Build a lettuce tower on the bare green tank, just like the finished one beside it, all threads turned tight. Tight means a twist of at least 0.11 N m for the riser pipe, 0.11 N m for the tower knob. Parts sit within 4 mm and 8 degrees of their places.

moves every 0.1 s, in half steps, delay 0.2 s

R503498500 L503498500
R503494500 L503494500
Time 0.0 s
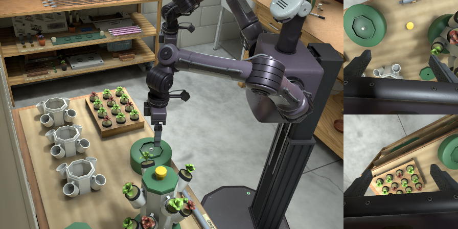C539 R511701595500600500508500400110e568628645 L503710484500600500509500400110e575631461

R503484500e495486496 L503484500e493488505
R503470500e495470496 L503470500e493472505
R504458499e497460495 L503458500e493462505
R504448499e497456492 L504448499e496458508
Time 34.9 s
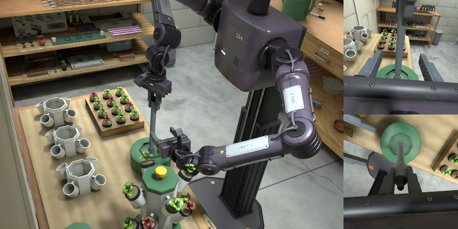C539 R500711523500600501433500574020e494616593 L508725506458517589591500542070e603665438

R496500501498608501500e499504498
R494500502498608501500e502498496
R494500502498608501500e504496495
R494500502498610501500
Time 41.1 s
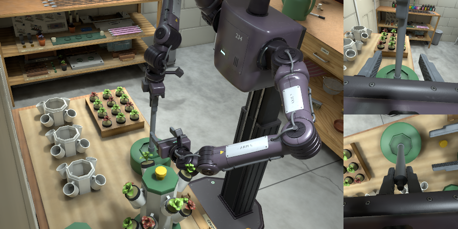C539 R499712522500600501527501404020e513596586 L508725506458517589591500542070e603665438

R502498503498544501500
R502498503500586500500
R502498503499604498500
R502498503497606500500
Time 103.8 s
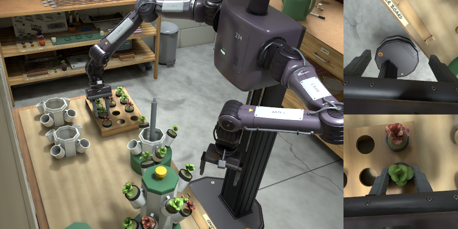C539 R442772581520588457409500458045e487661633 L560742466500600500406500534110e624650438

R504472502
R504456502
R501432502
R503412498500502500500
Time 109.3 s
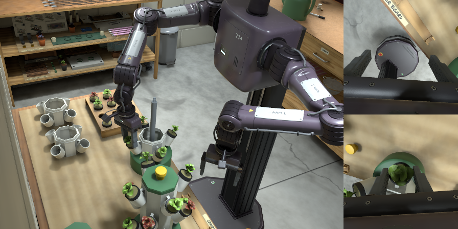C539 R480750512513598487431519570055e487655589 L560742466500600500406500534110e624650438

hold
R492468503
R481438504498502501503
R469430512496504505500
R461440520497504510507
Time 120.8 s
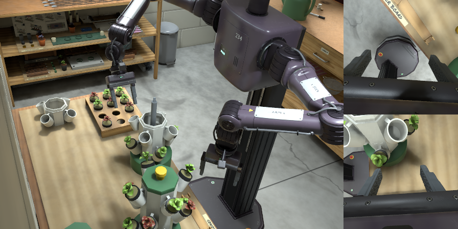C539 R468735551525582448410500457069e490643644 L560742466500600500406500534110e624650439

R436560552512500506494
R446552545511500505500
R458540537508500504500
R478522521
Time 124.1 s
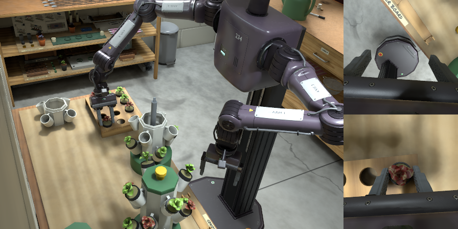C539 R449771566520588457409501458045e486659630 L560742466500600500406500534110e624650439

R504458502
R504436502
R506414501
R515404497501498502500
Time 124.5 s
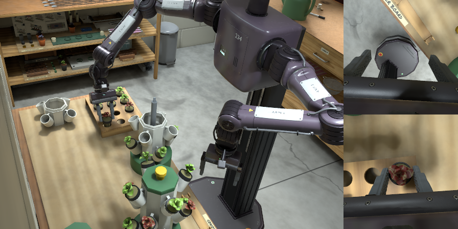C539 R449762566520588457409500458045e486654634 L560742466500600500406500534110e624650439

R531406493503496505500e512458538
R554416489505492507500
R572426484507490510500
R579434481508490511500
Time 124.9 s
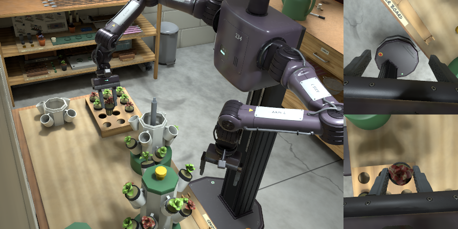C539 R455742565518590460411498455044e490644643 L560742466500600500406500534110e624650438

R582436481507490510500
R582438481507490510500
R581438480506488513500
R581438480506488513500
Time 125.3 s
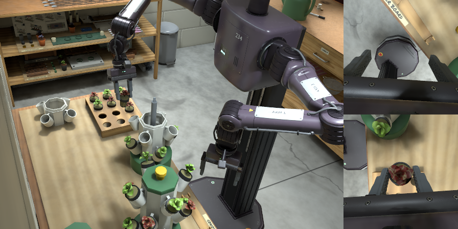C539 R473728560512593466415493448044e494637649 L560742466500600500406500534110e624650438

R581438480507490510500
R581444470507490510500
R582452460508488511500e487452443
R580464446508488511500e482448419
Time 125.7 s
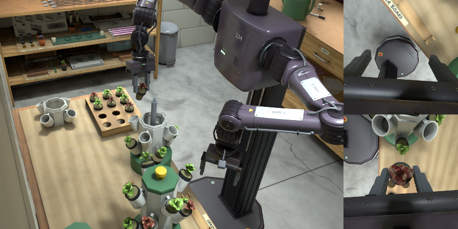C539 R491715555506596472420488441044e494631647 L560742466500600500406500534110e624650438

R576474437508488511500
R571486428508488511500e489452380
R567494421506490513500e500454368
R563498419506490513500e509466367
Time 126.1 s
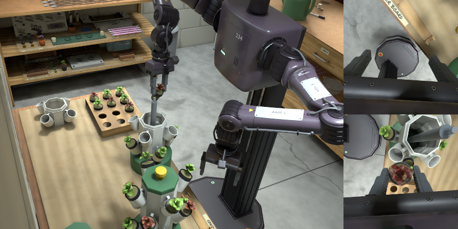C539 R507709541499598479427485433044e491619625 L560742466500600500406500534110e624650438

R564498421505490511500e520478369
R564500421505490511500
R556508426505488511500
R531528451504492509500
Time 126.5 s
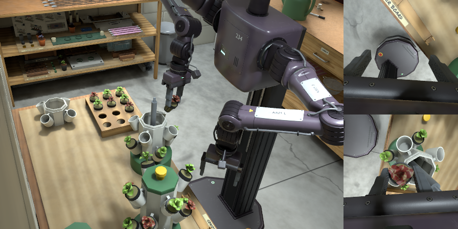C539 R521709522491598484434482427044e495613595 L560742466500600500406500534110e624650438

R504544478501496504500
R493532497
R496510505500500500500
hold
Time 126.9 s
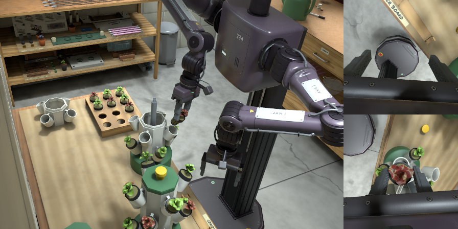C539 R524716515488598486438481424044e498616583 L560742466500600500406500534110e623650438

hold
R503498500
hold
R498500504
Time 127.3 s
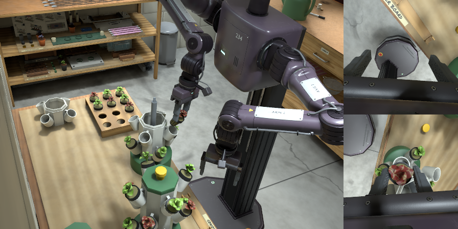C539 R524716515488598486438481424044e498616582 L560742466500600500406500534110e624650438

R498500504
hold
hold
hold
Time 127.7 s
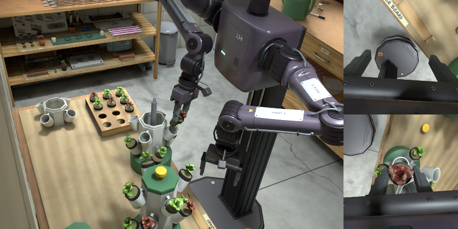C539 R524716515488598486438481424044e498616583 L560742466500600500406500534110e623650438

R511512492
R516528484
R503534490
R488534504
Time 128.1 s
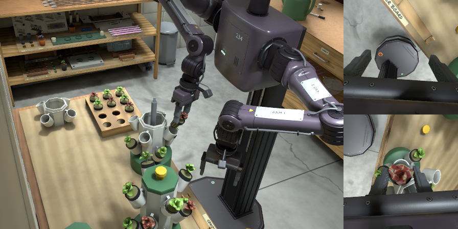C539 R526719513488598486438481424044e499618579 L560742466500600500406500534110e624650438

R482534510
R482532513
R487524509
R492516506
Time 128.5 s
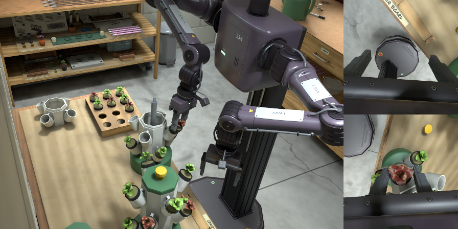C539 R522727513488598486438481424044e497622579 L560742466500600500406500534110e623650438

hold
R500502503
hold
R501498504
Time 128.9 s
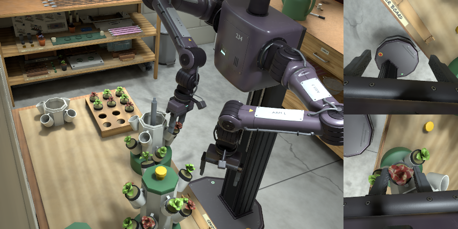C539 R521730514488598486438481424044e497624579 L560742466500600500406500534110e624650438

hold
hold
R502498503
R503498505
hold
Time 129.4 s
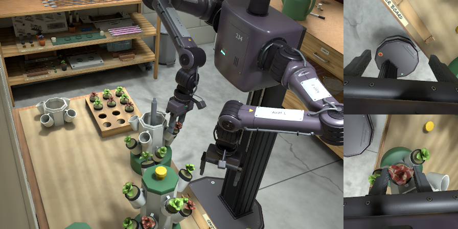C539 R521729514488598486438481424044e497624579 L560742466500600500406500534110e624650438

hold
R500498503
hold
R500498503500500500511
hold
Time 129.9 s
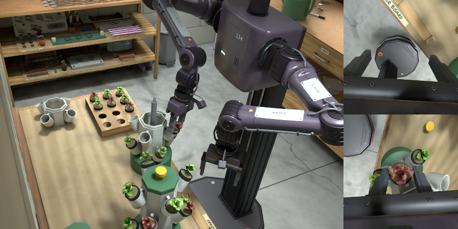C539 R521729514488598486438481424044e497624579 L560742466500600500406500534110e624650438

hold
R502500503
hold
hold
hold
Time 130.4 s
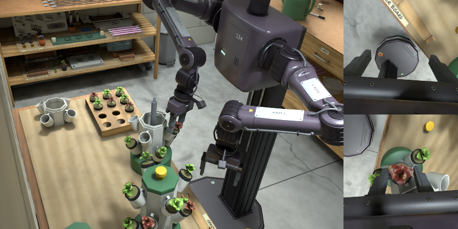C539 R521729514488598486438481424055e497624579 L560742466500600500406500534110e624650438

hold
R510466503
R520436508
R531430520500504500500
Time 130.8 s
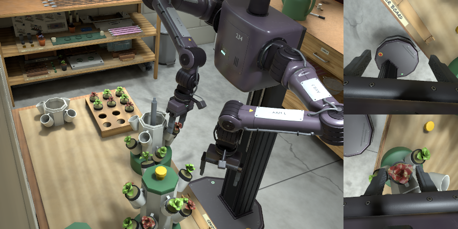C539 R521729514488598486438482424055e497622580 L560742466500600500406500534110e624650438

R539442531500508500500e508464519
R530466535499512498500e504478517
R516492540500514497500
R490514556502520496500
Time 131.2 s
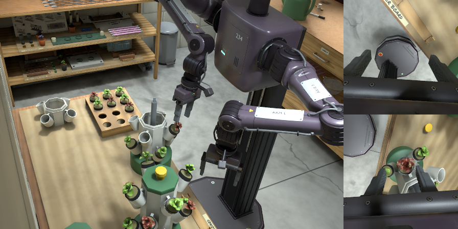C539 R528715518488598486435481427055e498615584 L560742466500600500406500534110e624650438

R466524573502526496500
R448530578501528494500
R436532577501528494500
R433532574502528496500
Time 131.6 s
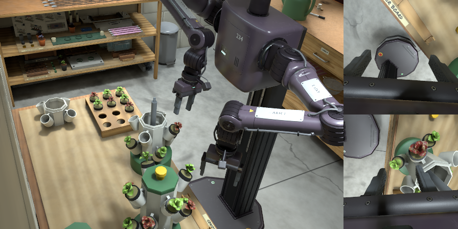C539 R524718531488599489423484439055e492618596 L560742466500600500406500534110e623650438

R430532571502528496500e482520581
R431532568500528497500e487520582
R432532570500528497500e493524581
R430532571502526496500e496528581
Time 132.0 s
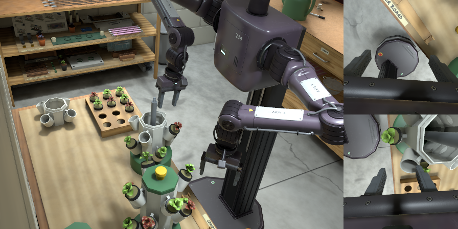C539 R508726547490599492411488457055e488623614 L560742466500600500406500534110e624650439

R429532572502526496500
R429532572500528497500e505542580
R430532571500528497500e509548575
R432532570502528496500e511550568
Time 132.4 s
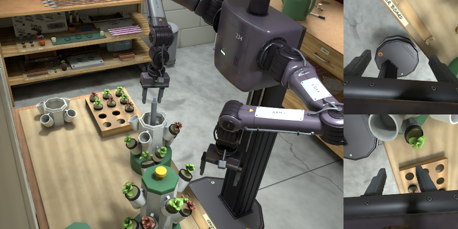C539 R493733562492600495403491476055e488631633 L560742466500600500406500534110e624650438

R432532570502528496500e514540558
R431532568502526496500e514530544
R431532568500526497500e514534537
R431532568500528497500e513532532
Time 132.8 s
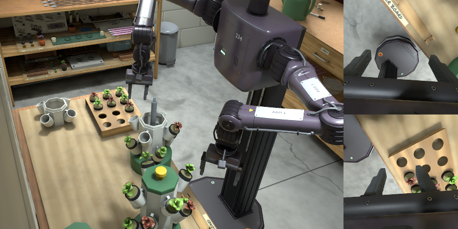C539 R477741578495600497400495497055e492640646 L560742466500600500406500534110e624650439

R432532570502528496500e508522519
R432532570502528496500e503516508
R432530567500526497500e501512504
R443526557500522497500e497510495
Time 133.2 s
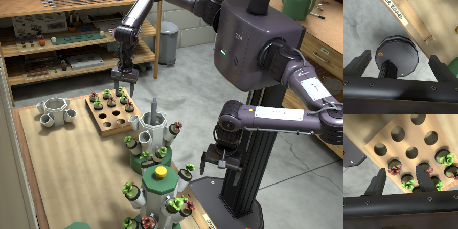C539 R462748593498600499402498518055e494645652 L560742466500600500406500534110e624650438

R455520544500518497500
R476508524500510500500
hold
R503498500
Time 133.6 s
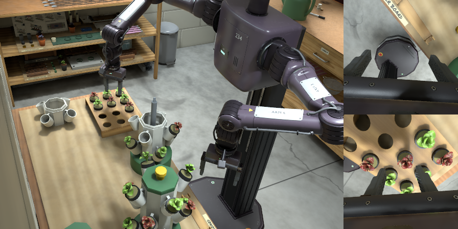C539 R449754604501600500406501534055e494647651 L559742466500600500406500534110e624650439

hold
hold
hold
R502500499
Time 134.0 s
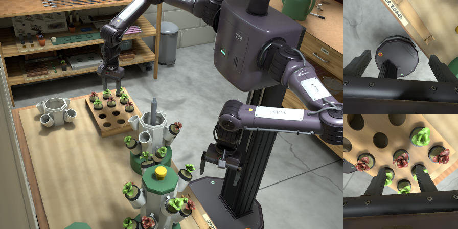C539 R449754604500600500406500534055e494647652 L560742466500600500406500534110e624650439

hold
hold
hold
R502520499
R500544500
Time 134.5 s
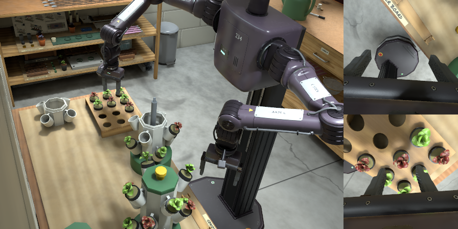C539 R449754604500600500406500534055e494647651 L560742466500600500406500534110e624650439

R500556500
R500554500
R500546500
R501534502
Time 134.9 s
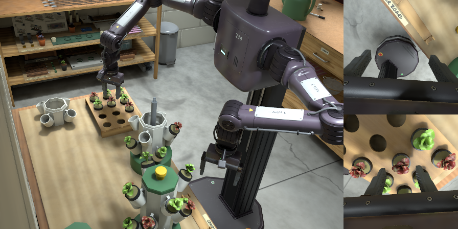C539 R449764604500600500406500534055e492652647 L560742466500600500406500534110e624650438

R503526500
R502520499
R503512500
hold
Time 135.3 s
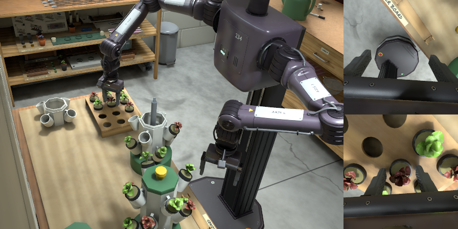C539 R449772604500600500406500534055e490655645 L560742466500600500406500534110e624650439

hold
R501498502500500500495
hold
hold
hold
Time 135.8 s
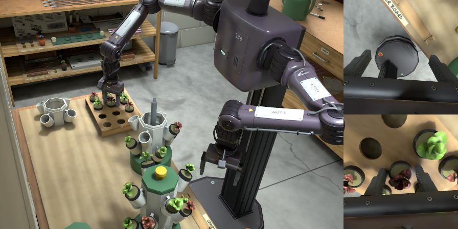C539 R449773604500600500406500534055e490655645 L560742466500600500406500534110e624650438

R503498500500500500495
hold
R503498500500500500495
hold
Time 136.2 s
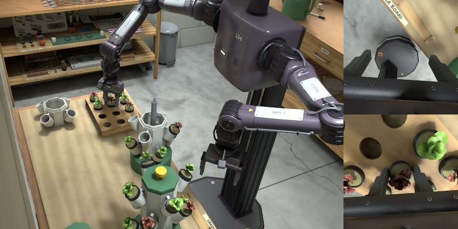C539 R449773604500600500406500534045e490655645 L560742466500600500406500534110e624650439

R503498500500500500495
hold
R500498500500500500495
hold
R503500500
hold
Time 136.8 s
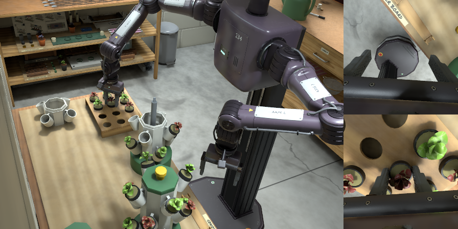C539 R449773604500600500406500534043e490655644 L560742466500600500406500534110e624650439

hold
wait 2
R501494502
R501486502
R501472502
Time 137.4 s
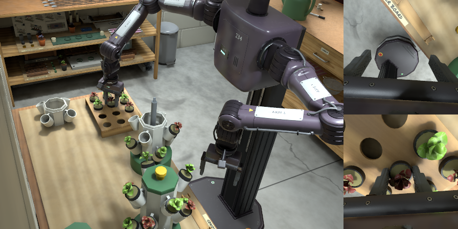C539 R449772604500600500406500534043e490655645 L560742466500600500406500534110e624650439

R503456500
R503432500
R503412498500502500500e510460518
R509406481502510496500
